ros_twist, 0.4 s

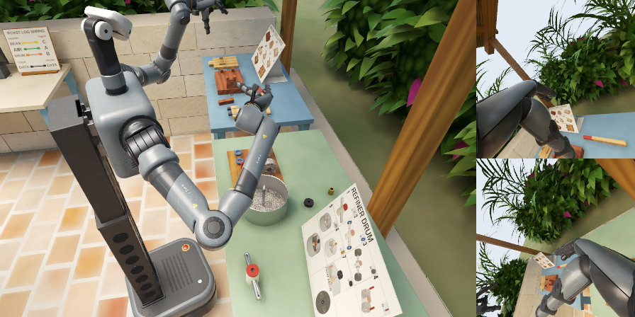R 492 -72 492, 9 99 7, 92 -6 -39, 96, tips 17 -13 122, 29 106 123, 6 107 125, -13 40 67. L 543 356 594, 47 16 -87, -82 -29 -50, 96, tips 17 13 122, 29 -106 123, 6 -107 125, -13 -40 67. Base. Camera 21 -896 1011, 33 66 -67, 89 -46 -2

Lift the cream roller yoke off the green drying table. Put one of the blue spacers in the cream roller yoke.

right_twist: {linear: {x: 0.001, y: 0.003, z: -0.001}, angular: {x: 0.00, y: 0.00, z: 0.00}}
right_gripper: {position: 0.096}
right_thumb: {thumb_x: 0.000, thumb_y: 0.000, thumb_z: 0.000}
right_index: {index_x: 0.000, index_y: 0.000, index_z: 0.000}
right_middle: {middle_x: 0.000, middle_y: 0.000, middle_z: 0.000}
right_ring: {ring_x: 0.000, ring_y: 0.000, ring_z: 0.000}
left_twist: {linear: {x: -0.003, y: 0.004, z: 0.000}, angular: {x: 0.00, y: 0.00, z: 0.00}}
left_gripper: {position: 0.096}
left_thumb: {thumb_x: 0.000, thumb_y: 0.000, thumb_z: 0.000}
left_index: {index_x: 0.000, index_y: 0.000, index_z: 0.000}
left_middle: {middle_x: 0.000, middle_y: 0.000, middle_z: 0.000}
left_ring: {ring_x: 0.000, ring_y: 0.000, ring_z: 0.000}
cmd_vel: {linear: {x: 0.000, y: 0.000}, angular: {z: -0.179}}
